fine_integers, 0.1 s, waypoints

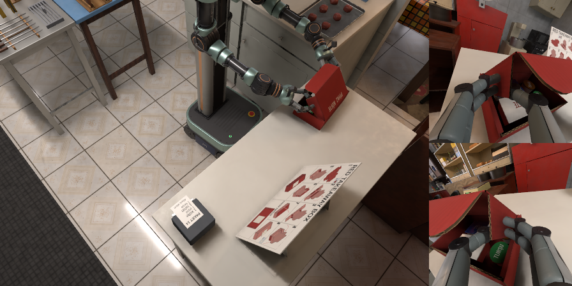R 536 -117 949, 86 43 -27, 38 -90 -23, 10, tips 0 -14 145, 12 12 145, -12 14 146. L 535 89 954, 85 -46 -26, -40 -88 24, 1, tips 0 9 145, 12 -7 146, -12 -10 147. Base. Camera 724 -1009 2024, -31 38 -87, 77 64 1
53580,-11724,94898,-22061,-2437,-15726,960,0,-1370,14522,1152,1211,14548,-1152,1389,14633,53475,8856,95442,21784,-2702,15670,75,0,891,14544,1151,-749,14587,-1152,-1038,14702,0,0,0

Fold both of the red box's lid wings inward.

52825,-12342,94892,-22037,-2417,-15627,2461,0,-2145,14522,1152,2183,14643,-1152,2257,14632,53578,8579,95141,21735,-2836,15433,0,0,-453,13901,1152,-47,14304,-1151,267,14195,-10,70,-3
